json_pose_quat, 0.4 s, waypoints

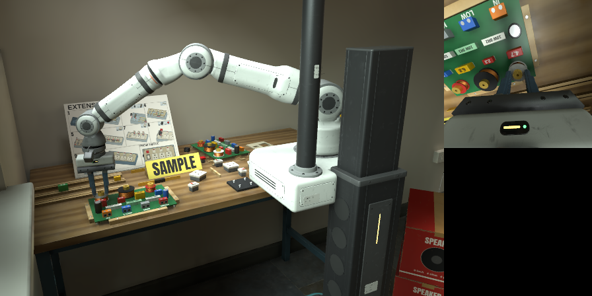R 306 664 51, 0 -1 -100, 16 99 -1, 28. Base. Camera -860 716 544, 88 -36 -31, -39 -92 -2
{"arm": {"position": [0.306, 0.664, 0.051], "rotation": [0.002, 0.082, 0.997, -0.005], "gripper": 0.028}, "base": [0.000, 0.000, 0.000]}

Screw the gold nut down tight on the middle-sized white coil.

{"arm": {"position": [0.306, 0.664, 0.052], "rotation": [-0.001, -0.364, 0.931, -0.005]}}
